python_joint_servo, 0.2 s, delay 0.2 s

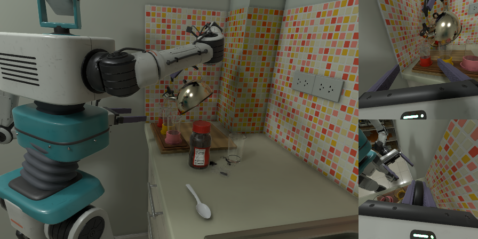R joints 104 27 -90 50 -45 93 -74, 564 -100 286, -16 62 -77, 97 24 0, 21. L joints -6 26 -49 131 134 42 55, 437 26 98, 92 -36 -13, -36 -93 -1, 128. Torso joints 386. Base. Camera -403 -654 437, 84 45 -32, 48 -87 5
right.servo_j([1.811, 0.465, -1.575, 0.875, -0.784, 1.624, -1.291])
right.gripper.move(0.021)
left.servo_j([-0.103, 0.451, -0.863, 2.282, 2.330, 0.739, 0.967])
left.gripper.move(0.128)
torso.move(0.386)
base.move(0.000, 0.000, 0.000)

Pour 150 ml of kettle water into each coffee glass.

right.servo_j([1.792, 0.481, -1.557, 0.847, -0.763, 1.641, -1.324])
right.gripper.move(0.000)
left.servo_j([-0.106, 0.452, -0.863, 2.283, 2.327, 0.738, 0.968])
